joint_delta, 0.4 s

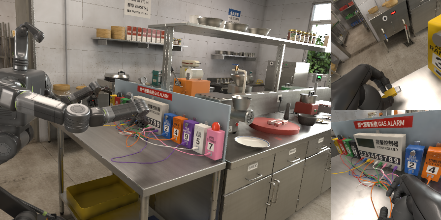R joints 79 19 -69 56 115 -65 -6, 576 19 134, -48 47 -74, 71 71 -1, 14, tips 17 27 106, 17 67 108, 6 43 74, -10 40 66, -22 39 59. L joints 6 51 32 93 5 -108 88, 303 715 66, 18 10 -98, 50 -86 0, 11, tips 15 -33 124, 24 -59 125, 6 -59 124, -10 -43 56, -22 -42 51. Torso joints 249. Base. Camera 528 -1349 526, 16 96 -21, 99 -15 6

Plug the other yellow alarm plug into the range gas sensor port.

R501498499500498502503499t500500500i500500500m500500500r500500499l500500500 L500500501495501505499489t502487496i499506498m500506497r500500500l500500500 B501500500
